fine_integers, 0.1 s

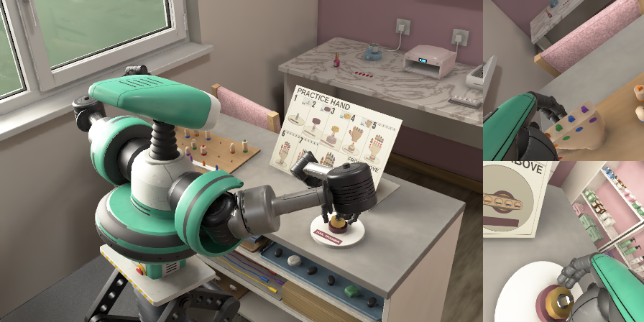R 480 -205 48, 0 1 -100, 73 -68 0, 52, tips 15 13 125, 24 80 126, 7 80 126, -10 40 66, -21 39 59. L 477 696 100, -1 2 -100, -98 -22 1, 59, tips 14 -10 124, 24 -83 125, 6 -84 125, -10 -40 66, -21 -39 59. Base. Camera -523 -998 1037, 54 66 -52, 75 -65 -5
48041,-20451,4766,-28731,-12569,-43,5245,1472,1266,12474,2427,8009,12561,657,8013,12554,-991,3998,6620,-2096,3864,5925,47733,69562,10044,-24496,19563,292,5859,1445,-999,12418,2378,-8340,12529,643,-8375,12510,-990,-4023,6578,-2120,-3893,5945,0,0,0

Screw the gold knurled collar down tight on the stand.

48055,-20445,4733,-27971,-14177,-35,5275,1483,1190,12471,2445,8054,12561,657,8018,12550,-998,4031,6559,-2152,3890,5861,47758,69559,10010,-24494,19561,305,5868,1461,-1010,12420,2365,-8350,12490,627,-8428,12520,-994,-4038,6567,-2093,-3892,5945,1,19,-3
